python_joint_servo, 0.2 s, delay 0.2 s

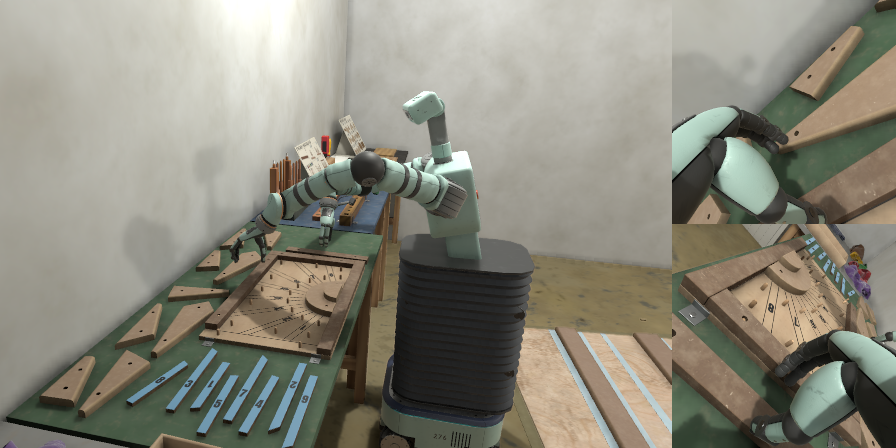R joints 84 20 -57 92 96 -80 16, 456 143 56, 0 0 -100, 3 100 0, 42, tips 13 12 104, 18 67 106, 3 67 105. L joints -54 146 42 80 105 -31 55, 641 389 68, 0 0 -100, -99 -17 0, 68, tips 13 1 104, 18 -79 106, 3 -79 105. Torso joints 144. Base. Camera 127 1631 638, 19 -93 -32, -98 -21 4
right.servo_j([1.461, 0.343, -0.991, 1.606, 1.670, -1.388, 0.287])
right.gripper.move(0.042)
right.move_thumb(0.013, 0.012, 0.104)
right.move_index(0.018, 0.067, 0.106)
right.move_middle(0.003, 0.067, 0.105)
left.servo_j([-0.947, 2.548, 0.738, 1.389, 1.837, -0.540, 0.964])
left.gripper.move(0.068)
left.move_thumb(0.013, 0.001, 0.104)
left.move_index(0.018, -0.079, 0.106)
left.move_middle(0.003, -0.079, 0.105)
torso.move(0.144)
base.move(0.000, 0.000, 0.000)

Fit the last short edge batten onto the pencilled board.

right.servo_j([1.388, 0.323, -1.022, 1.578, 1.590, -1.333, 0.237])
right.gripper.move(0.036)
right.move_thumb(0.013, 0.016, 0.104)
right.move_index(0.018, 0.063, 0.106)
right.move_middle(0.003, 0.063, 0.105)
left.move_thumb(0.013, 0.000, 0.104)
left.move_index(0.018, -0.080, 0.106)
